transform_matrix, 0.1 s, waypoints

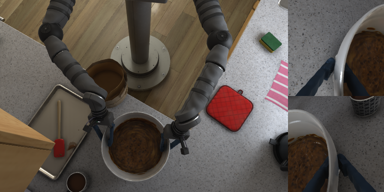R 808 -52 988, 64 19 -74, -3 -96 -27, 5. L 806 204 987, 42 -24 -88, 2 -96 27, 6. Camera 883 114 2120, -26 -2 -97, -10 100 0
right matrix: 0.764 -0.033 0.645 0.808 -0.200 -0.962 0.187 -0.052 0.614 -0.272 -0.741 0.988; gripper: 0.005
left matrix: 0.908 0.023 0.418 0.806 0.134 -0.962 -0.239 0.204 0.396 0.273 -0.876 0.987; gripper: 0.006

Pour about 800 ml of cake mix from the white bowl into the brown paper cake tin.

right matrix: 0.755 -0.039 0.655 0.796 -0.221 -0.955 0.198 -0.068 0.617 -0.294 -0.730 1.060; gripper: 0.000
left matrix: 0.900 0.041 0.434 0.801 0.164 -0.955 -0.249 0.183 0.404 0.295 -0.866 1.060; gripper: 0.000
